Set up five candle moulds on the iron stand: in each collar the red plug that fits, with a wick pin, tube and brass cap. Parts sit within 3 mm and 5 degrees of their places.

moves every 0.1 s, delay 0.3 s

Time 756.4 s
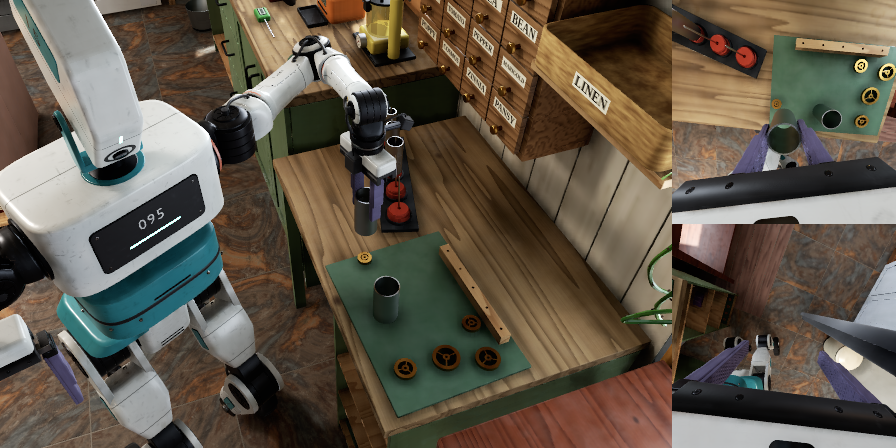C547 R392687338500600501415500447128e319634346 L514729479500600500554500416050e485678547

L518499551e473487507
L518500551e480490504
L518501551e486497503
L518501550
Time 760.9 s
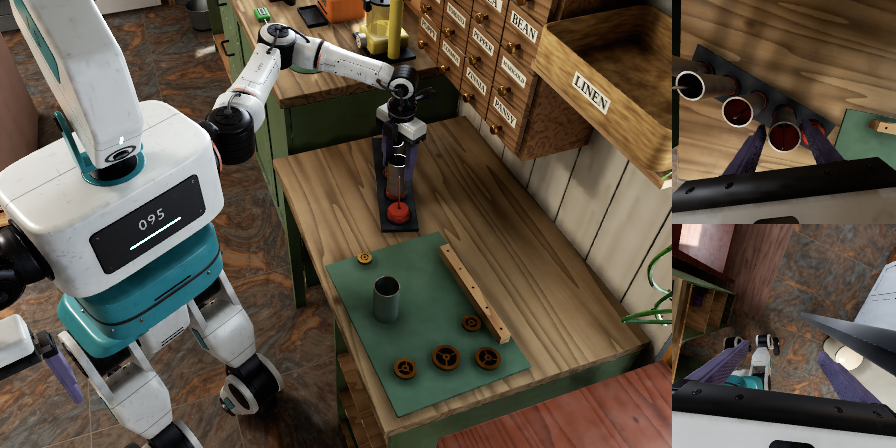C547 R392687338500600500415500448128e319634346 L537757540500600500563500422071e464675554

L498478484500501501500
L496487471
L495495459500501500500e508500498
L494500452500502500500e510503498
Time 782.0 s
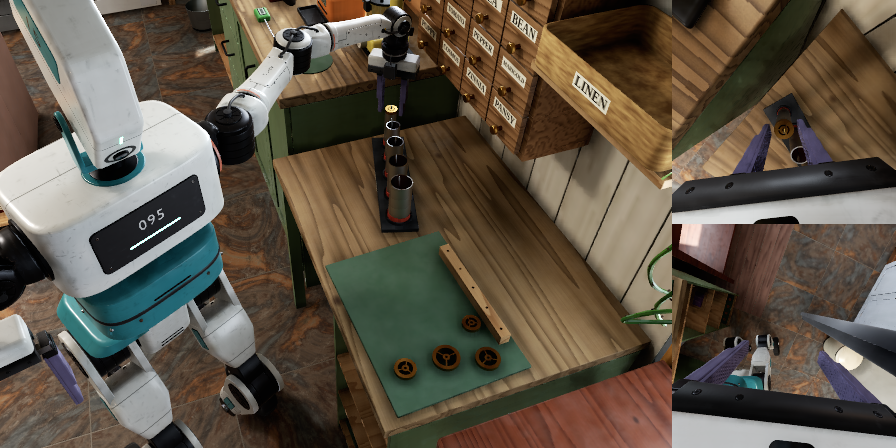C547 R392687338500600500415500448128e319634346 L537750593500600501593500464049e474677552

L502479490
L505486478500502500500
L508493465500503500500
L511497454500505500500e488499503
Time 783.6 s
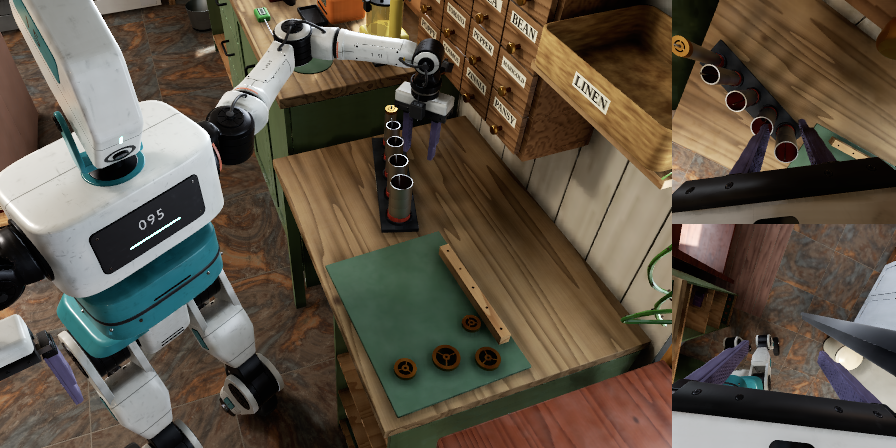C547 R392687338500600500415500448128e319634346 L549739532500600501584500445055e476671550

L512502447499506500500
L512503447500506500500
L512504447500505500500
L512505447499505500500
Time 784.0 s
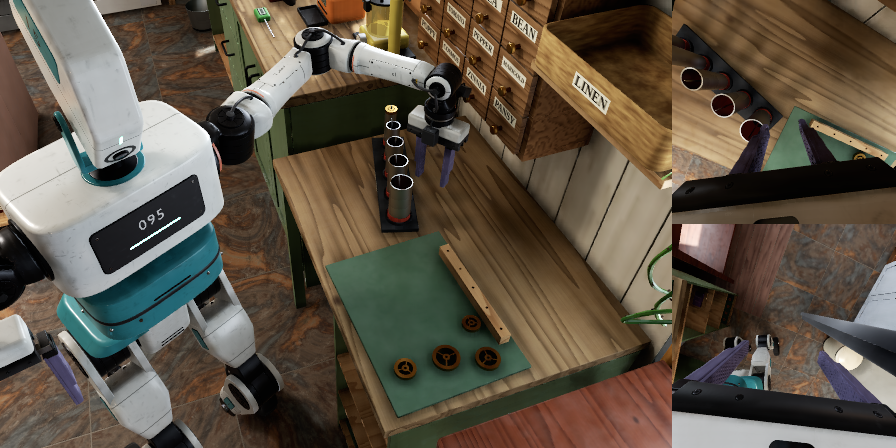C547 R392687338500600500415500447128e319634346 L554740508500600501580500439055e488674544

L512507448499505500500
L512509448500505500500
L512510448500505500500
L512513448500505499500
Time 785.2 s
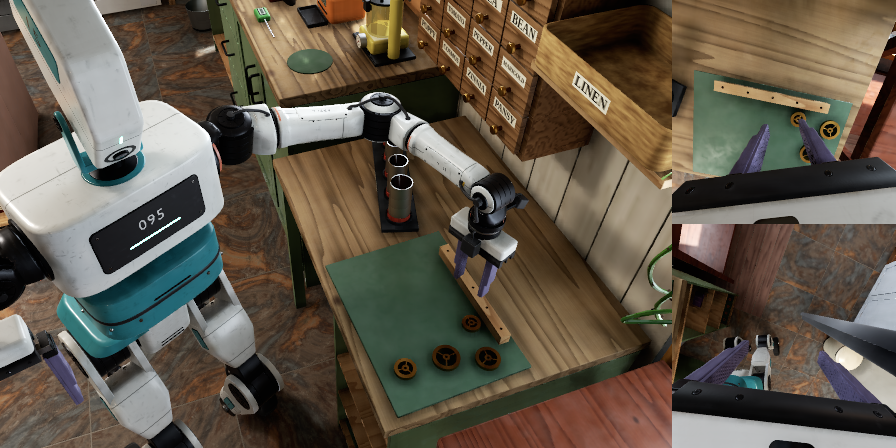C547 R392687338500600500415500448128e319634346 L568757441499600501564501423055e521687499

L501517498
L501508500
hold
hold
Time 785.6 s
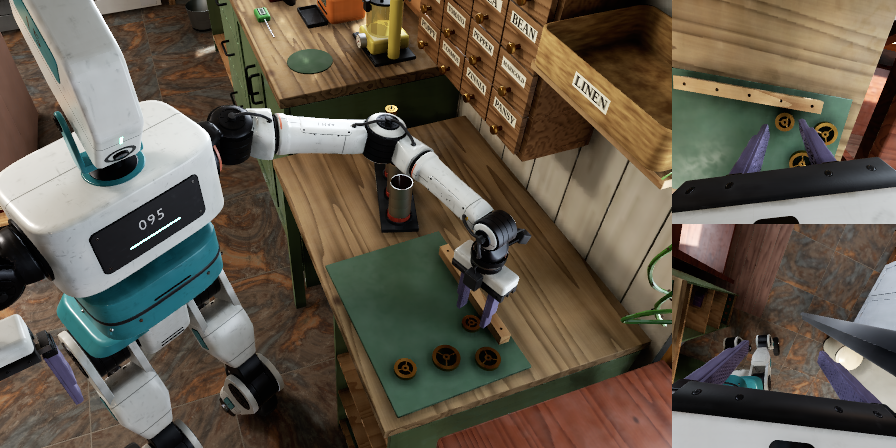C547 R392687338500600500415500448128e319634346 L569771434500600501562501421055e522693491

hold
L500507500
L500514500
L499515500
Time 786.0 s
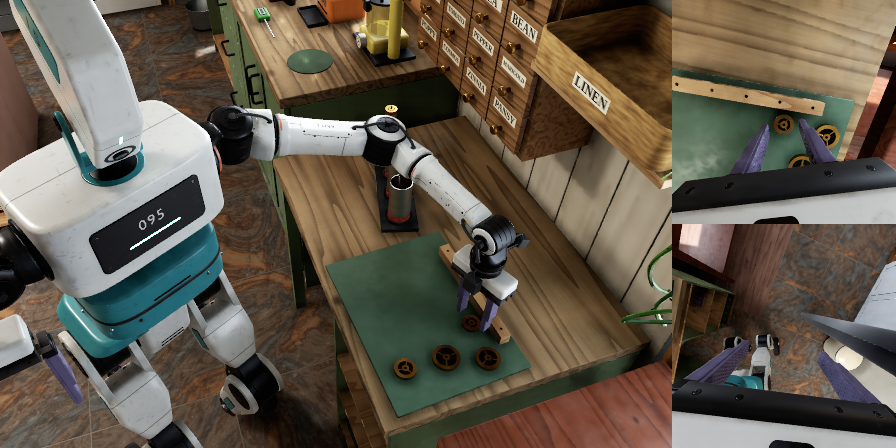C547 R392687338500600500415500448128e319634346 L569773434500600501562500421055e522693490

L500511500
L500506501
hold
L500500500
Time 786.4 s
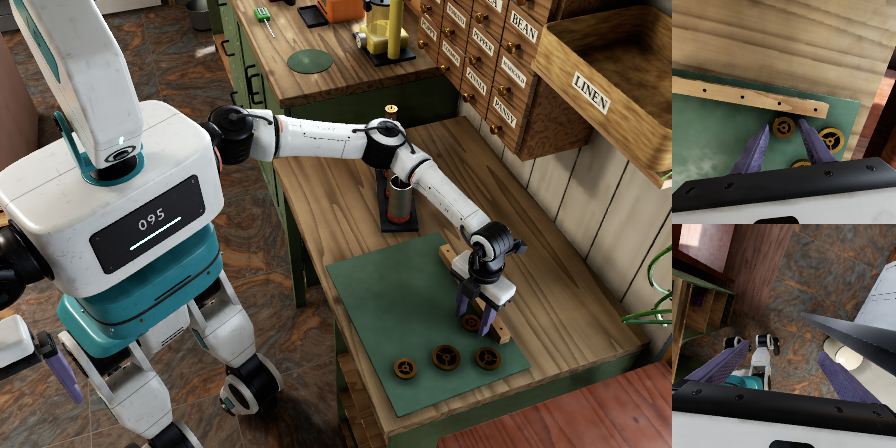C547 R392687338500600501415500448128e319634346 L569778434500600501562500421055e521695490

hold
L500500500500500500479
hold
hold
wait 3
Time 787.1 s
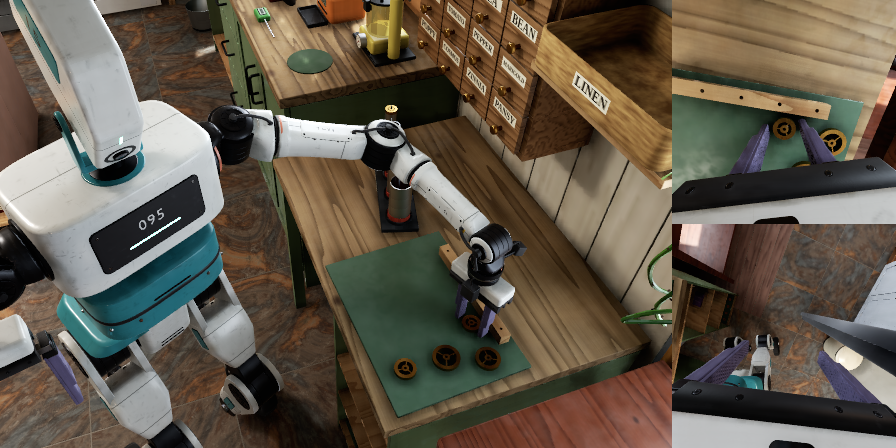C547 R392687338500600501415500448128e319634346 L569779434500600501562500421055e521696490

L500498500500500500493
L500491500500500500504
L500483499
L500473499
L500468500
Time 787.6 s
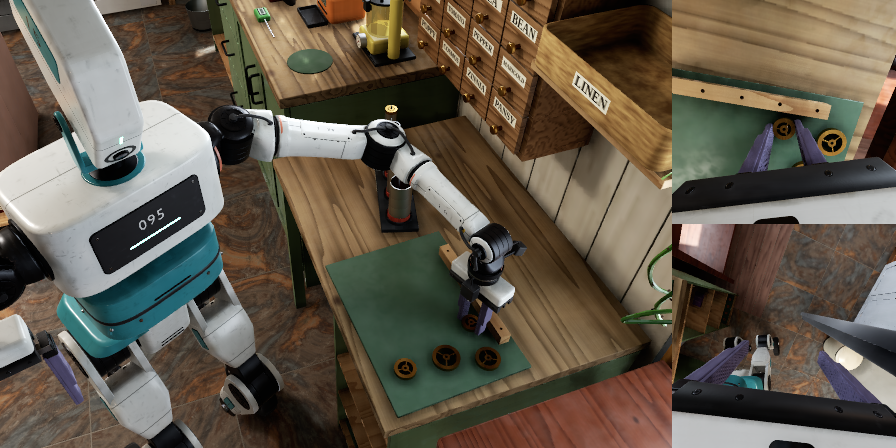C547 R392687338500600501415500448128e319634346 L569778434500600501562500421039e521696490

L500471500
L500479500
L500489500
hold
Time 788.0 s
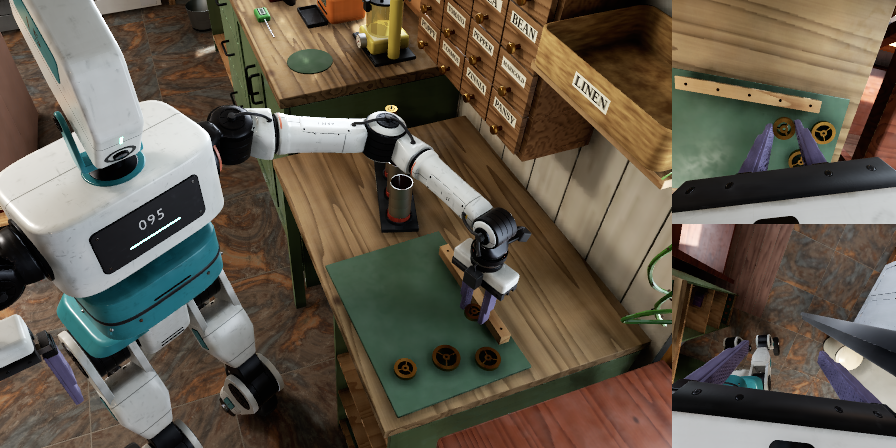C547 R392687338500600501415500448128e319634346 L569767434501600500562500421039e522692491

hold
hold
hold
hold
L498498509
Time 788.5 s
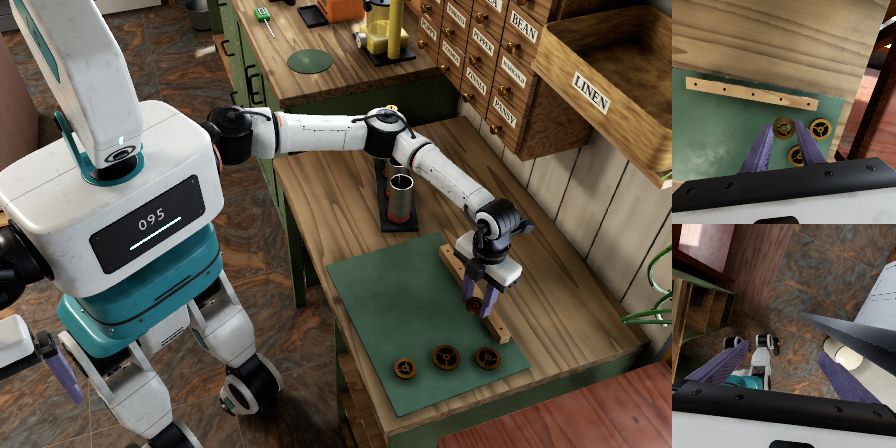C547 R392687338500600500415500448128e319634346 L569763434500600501562500421039e522690492

L496495519
L493493531499499500500
L491491540
L490489547500498501500
L489489550
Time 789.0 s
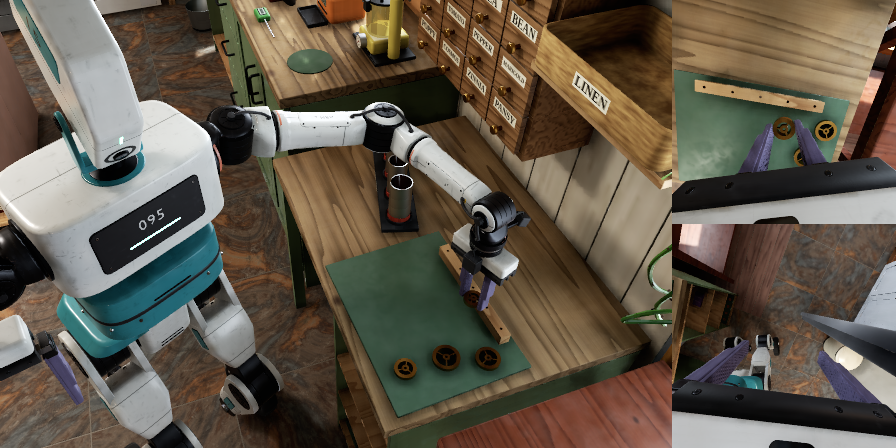C547 R392687338500600501415500448128e319634346 L568761440501600500562500421039e521689496

L489489551500498501500
L489488552
L488488552501498501500
L489489551501498501500
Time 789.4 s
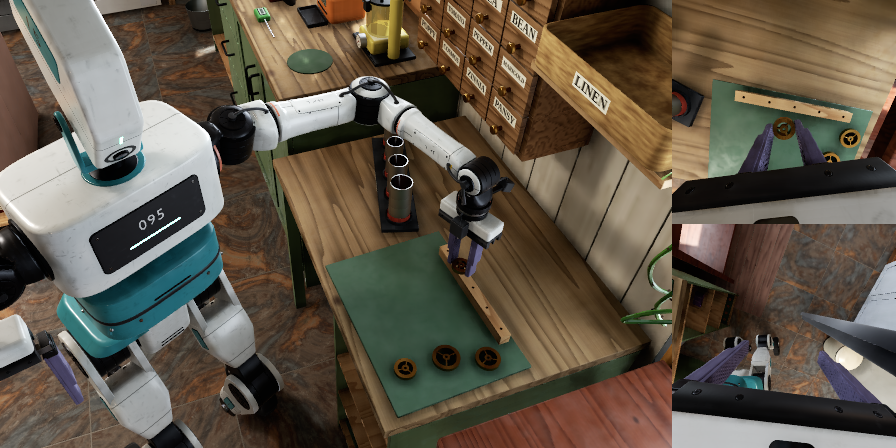C547 R392687338500600501415500448128e319634346 L564757460500600500564500423039e515685514

L489489551500498500500
L489489551500498500500
L488489552e472488524
L489489551501499501500e472491521
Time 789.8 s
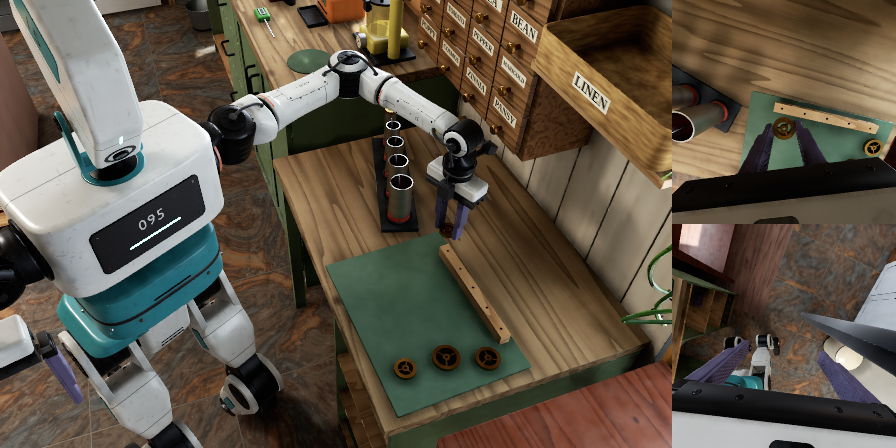C547 R392687338500600501415500448128e319634346 L560752483500600500566500425039e505679530

L489489551500498500500e472492519
L489489551500498500500
L489488552500498500500
L489489552501498501500
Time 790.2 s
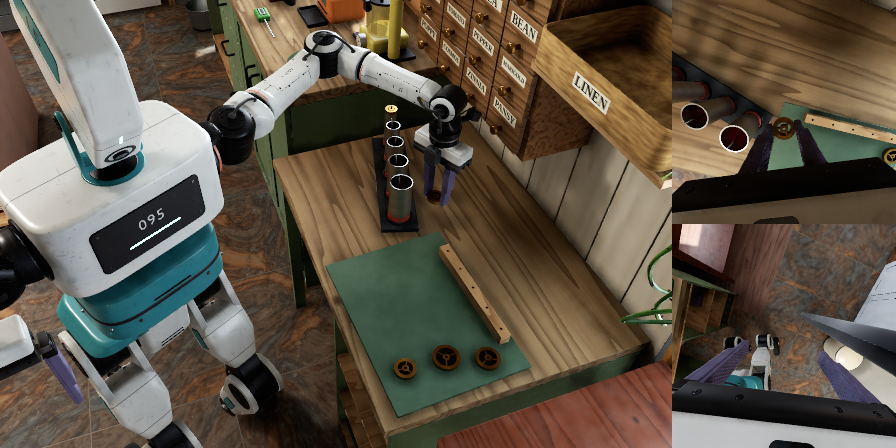C547 R392687338500600501415500447128e319634346 L555747505500600500568500426039e492673542

L489489551501498501500
L489490551501498500500
L489490552500498500500e480498507
L489490552500498500500e485499505
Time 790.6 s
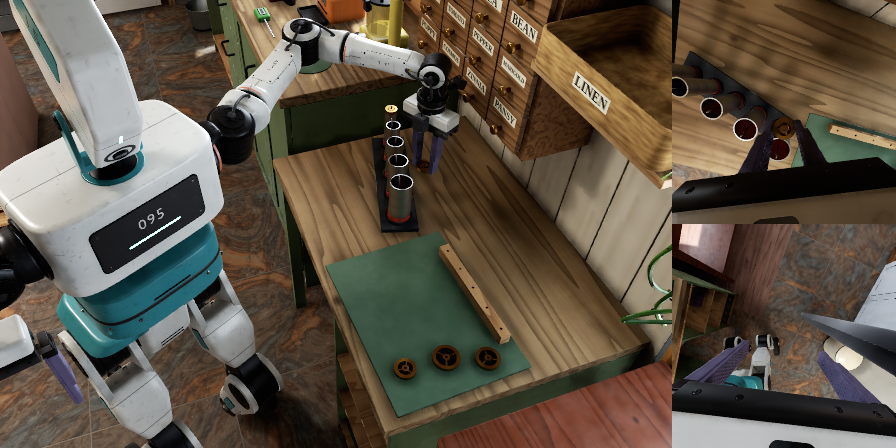C547 R392687338500600501415500448128e319634346 L551742528500600500570500428039e480669548

L489491551e488499504
L489491551501498500500e491500503
L489493551
L489495549501498500500
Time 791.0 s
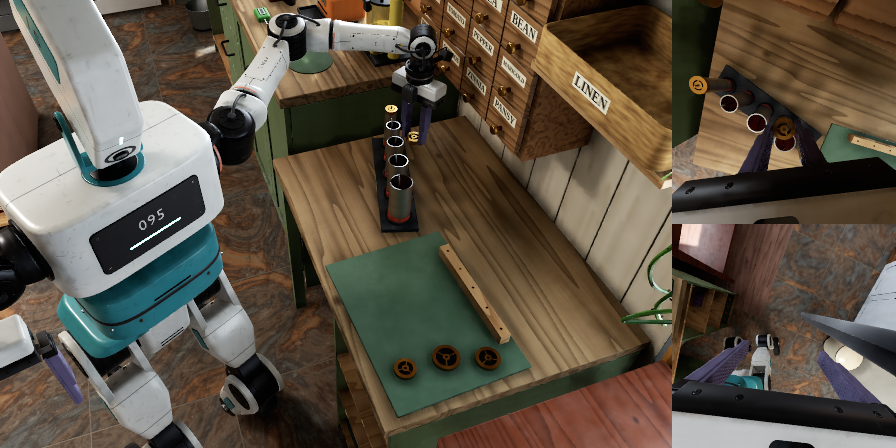C547 R392687338500600501415500448128e319634346 L546738551500600499572500430039e472668552

L491497542
L493499534501499500500
L496503524
L497505514
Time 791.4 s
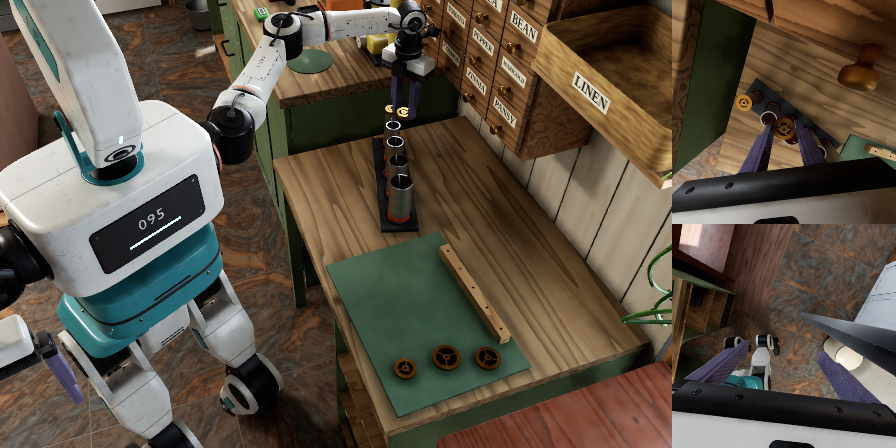C547 R392687338500600501415500447128e319634346 L542735573500600499574499432039e469668552

L499503506
L500501502501499500500
hold
hold
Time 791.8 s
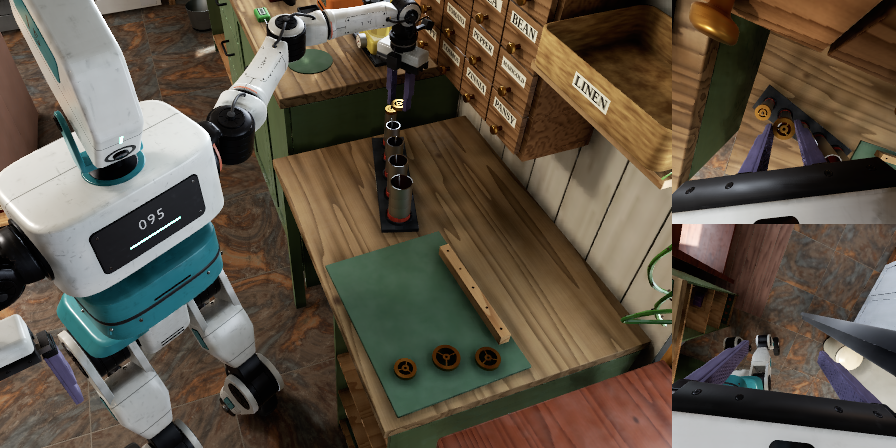C547 R392687338500600501415500448128e319634346 L540737582500600500574500433039e471669552

L496500496
L491502491
L489506490
L490509490
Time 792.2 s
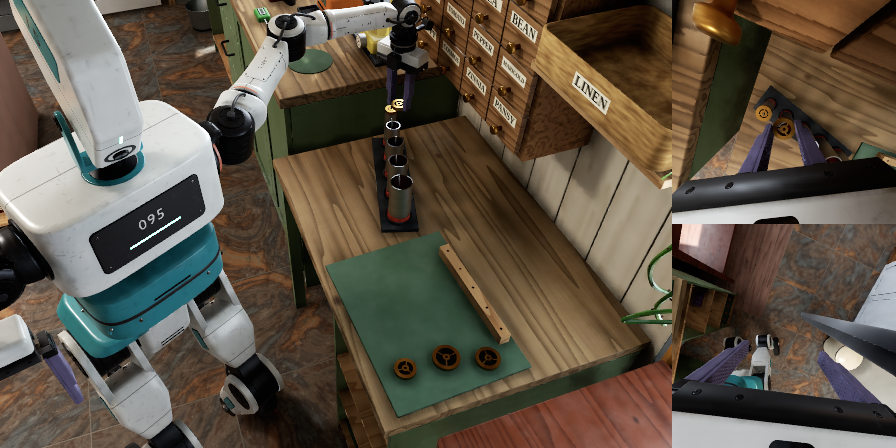C547 R392687338500600500415500448128e319634346 L540737582500600501574500433039e471669552

L495512494
L498513498
L501512499e502509501
L502511498e501507500
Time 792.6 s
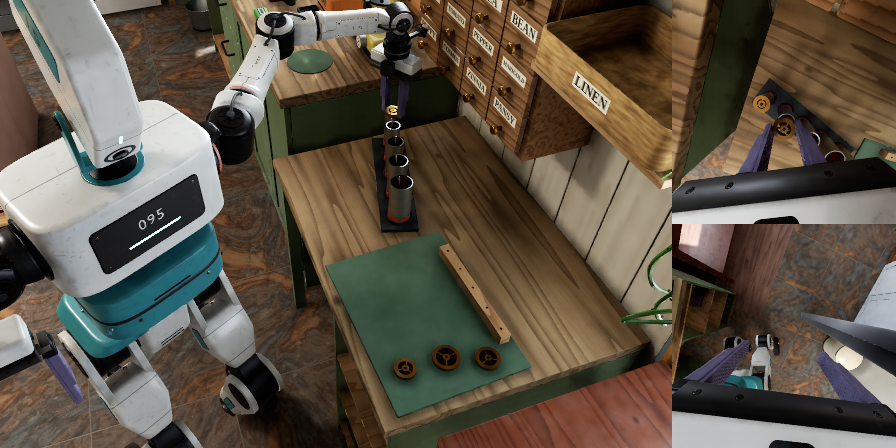C547 R392687338500600500415500448128e319634346 L536740578500600501574500433039e465668554

L503509498
L502507498
L501506500500497500500
L500506500500495500500
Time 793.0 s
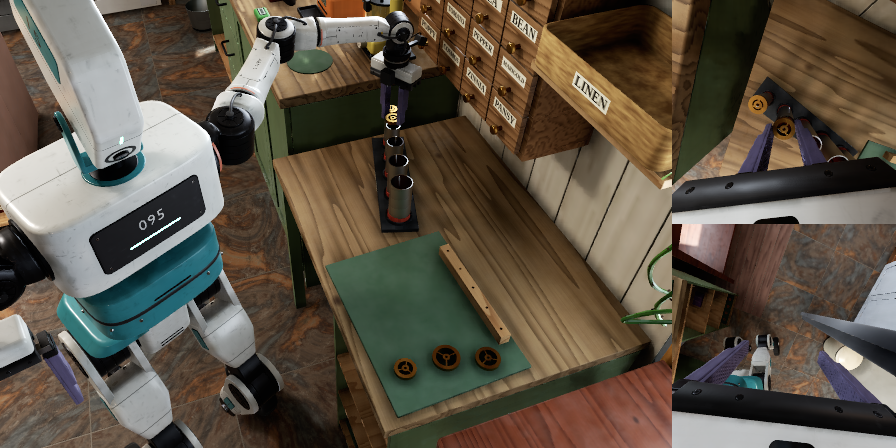C547 R392687338500600501415500448128e319634346 L536746577500600500574500433039e465671554

L500505500500494500500
L500505500500494500500
L500503500500496500500
L500502500500498500500
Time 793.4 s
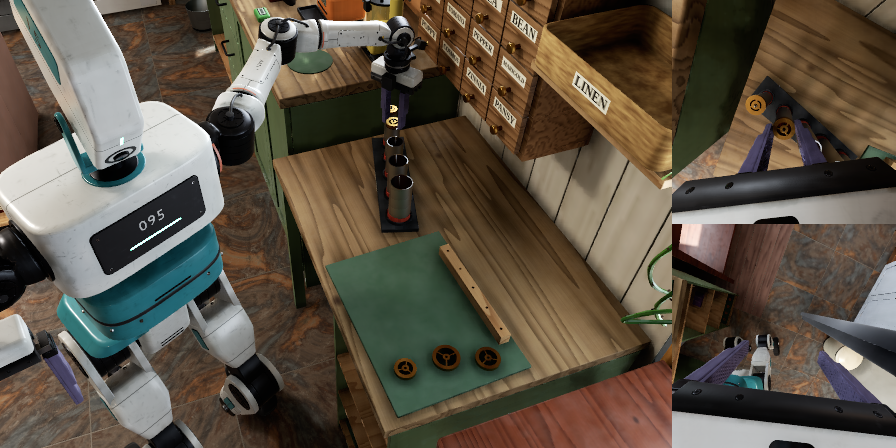C547 R392687338500600500415500447128e319634346 L537748577500600501578500437039e466671554

hold
hold
L500503500500500500516
hold
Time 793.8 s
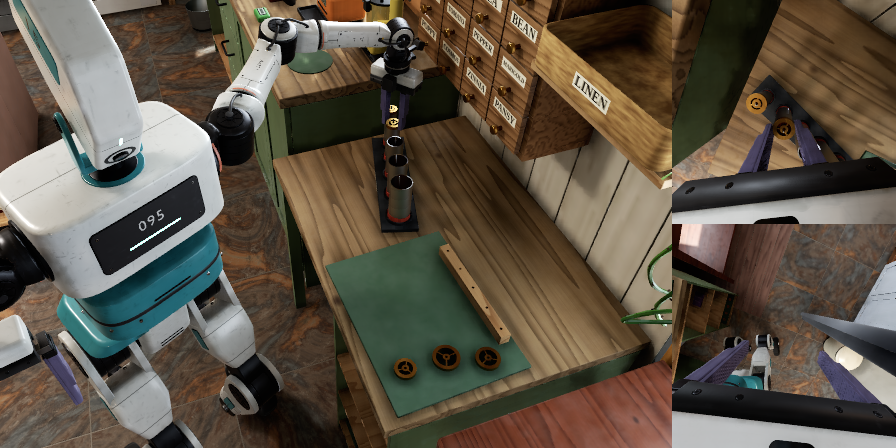C547 R392687338500600501415500448128e319634346 L537749577500600501581500441039e466671554

hold
hold
L501502500
hold
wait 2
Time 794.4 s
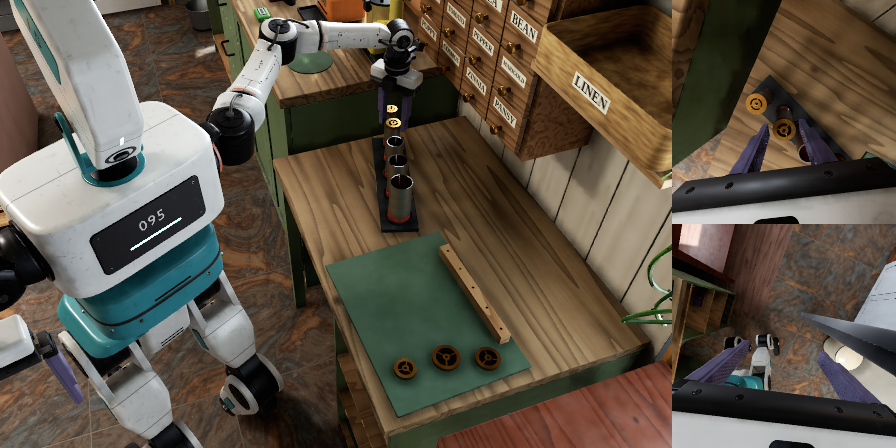C547 R392687338500600500415500447128e319634346 L537750577500600501581500441055e466672554

L500491500500500500506
L500482499
L499478494
L499479487500501500500
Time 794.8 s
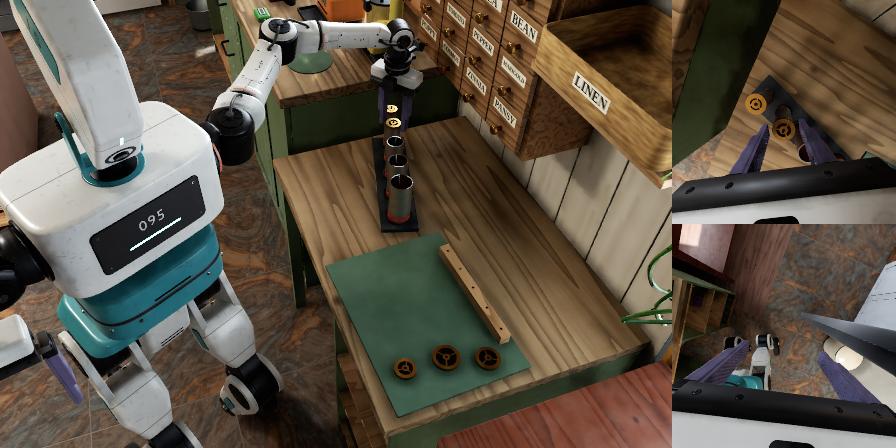C547 R392687338500600500415500448128e319634346 L537749577500600501581500441055e466672554

L500484475500502500500e491494501
L500490462500503500500e492498502
L499495453499503500500
L498498449499503500500
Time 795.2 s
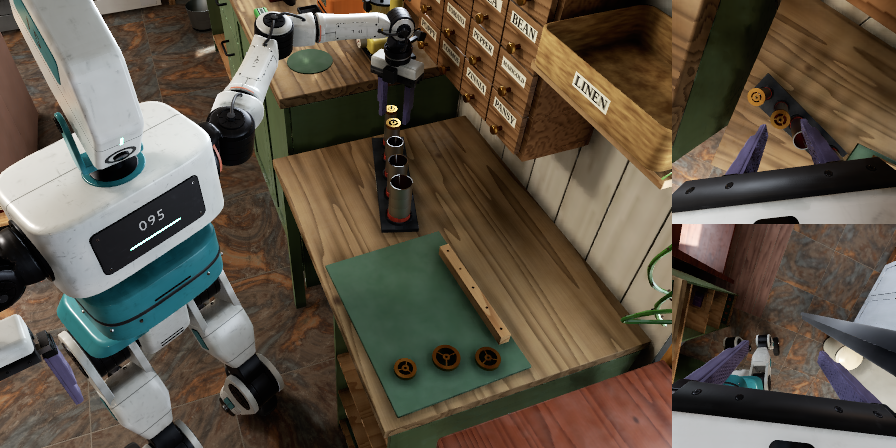C547 R392687338500600500415500447128e319634346 L537740573500600501580500441061e464668554

L499500448500503501500
L499502447499503501500
L499503447499503500500
L499503448499503500500e510501498
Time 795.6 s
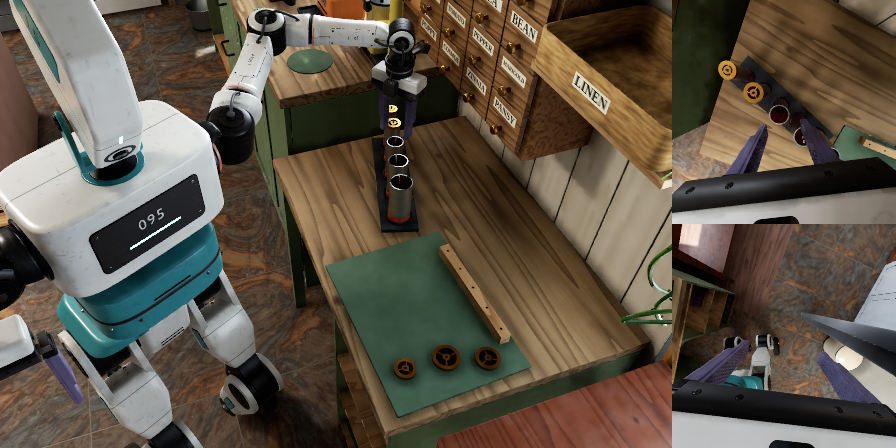C547 R392687338500600500415500448128e319634346 L536738552501600501578500437061e460666554

L499503448499504500500e513505498
L499503447499504500500
L499503447499503500500
L499503448499503501500
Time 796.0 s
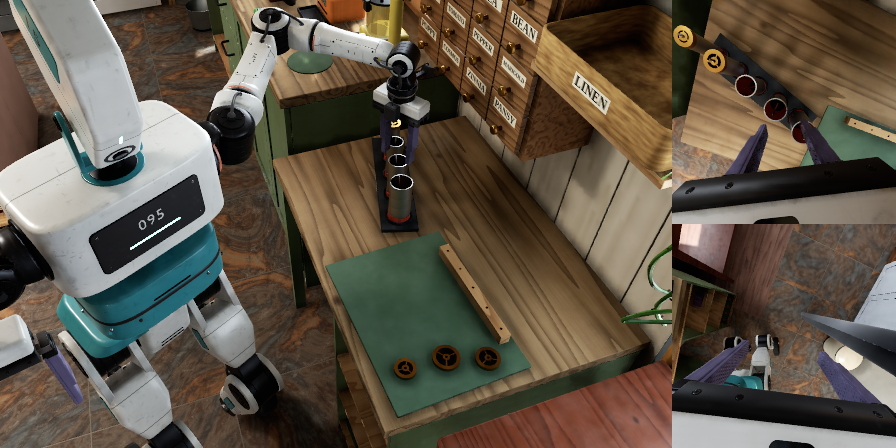C547 R392687338500600500415500448128e319634346 L535739529500600501575500433061e463665554

L499504448499503501500
L499504448499503500500
L499503448499504500500
L499503448500504500500
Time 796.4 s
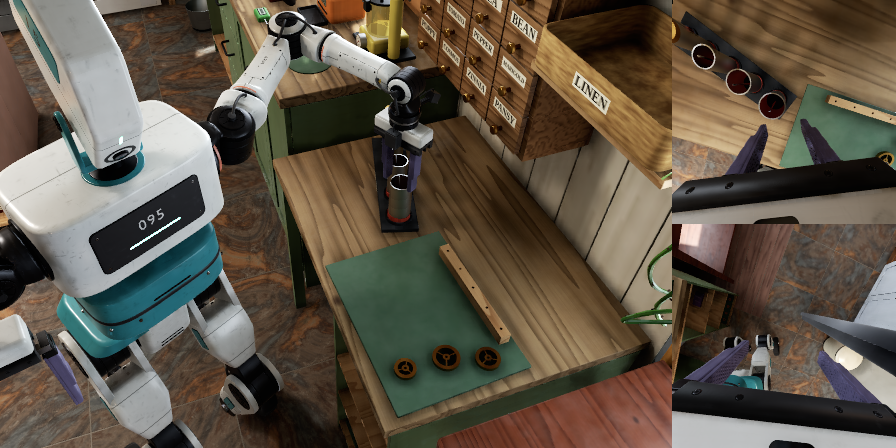C547 R392687338500600500415500448128e319634346 L534740506500600501571501430061e472667551

L499504448500503500500
L499505448499503500500
L499505448499503500500
L499506448499503500500
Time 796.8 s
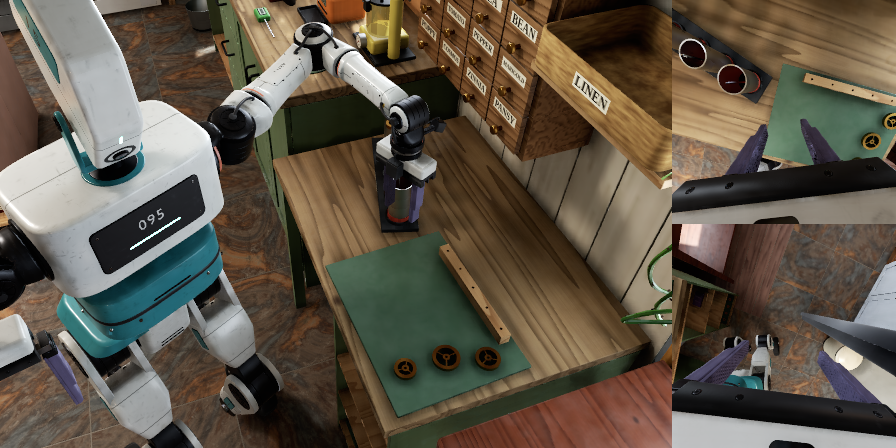C547 R392687338500600500415500448128e319634346 L533742483500600501567501426061e487670545

L500507448500504500500
L499508448500504500500
L499509449499503500500e528515460
L499510449499503499500
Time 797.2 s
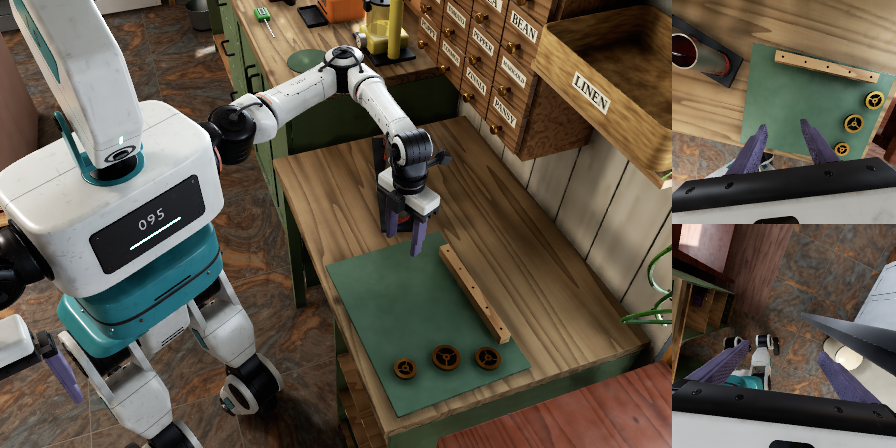C547 R392687338500600500415500447128e319634346 L532744461500600501564501423061e503677532

L499512449499503499500
L499516450500503500500
L499519452500503500500
L499522453499503500500
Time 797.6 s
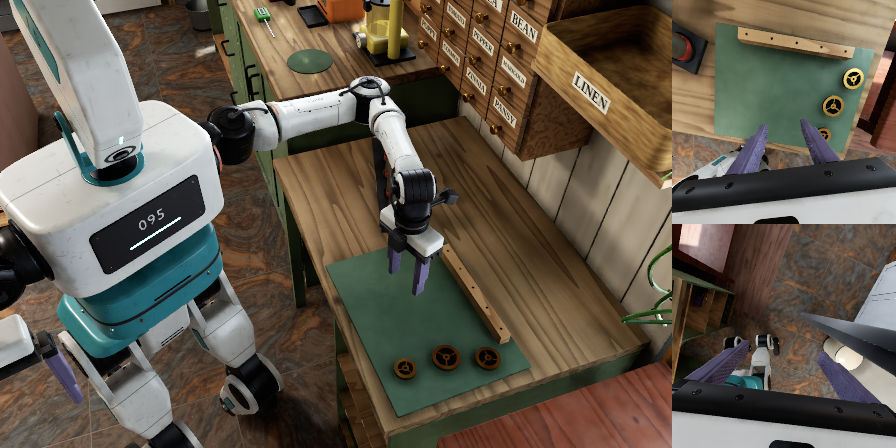C547 R392687338500600500415500447128e319634346 L531749438500600501560501420061e515685514

L499526457499503499500
L499530463499503499500
L500531474
L500529485
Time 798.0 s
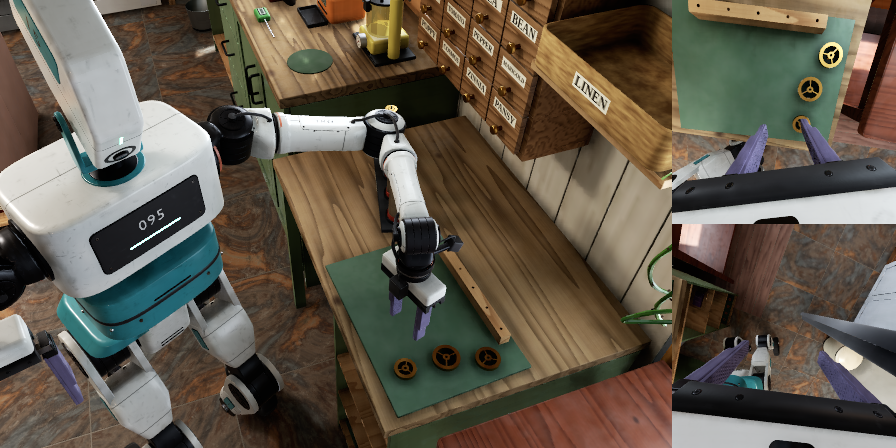C547 R392687338500600500415500448128e319634346 L531757417499600501556501417061e521692493

L500522492
L500515497
L501508500
hold
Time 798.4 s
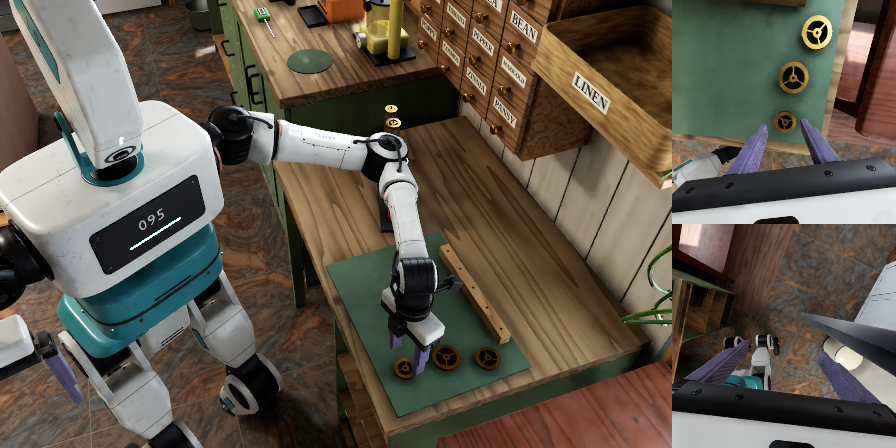C547 R392687338500600500415500447128e319634346 L530770407500600501555501416061e521698482

hold
hold
L500507500
L500514501
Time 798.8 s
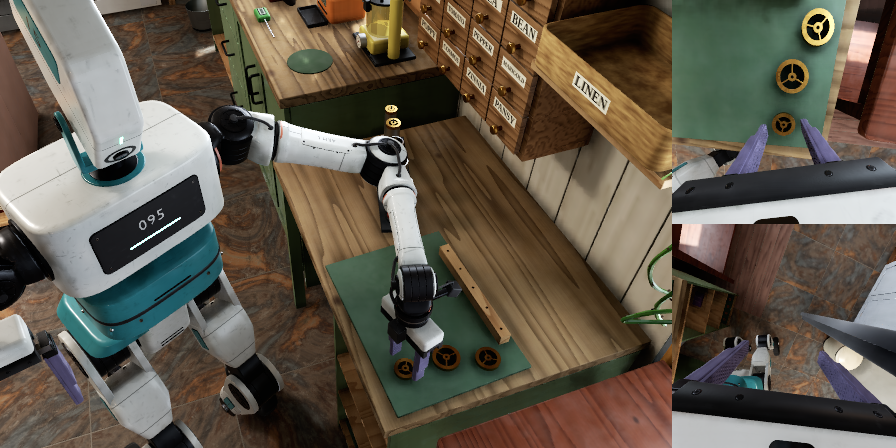C547 R392687338500600500415500447128e319634346 L530773407500600500555500416061e521700481

L500515501
L500511500
L500506500
L500502500
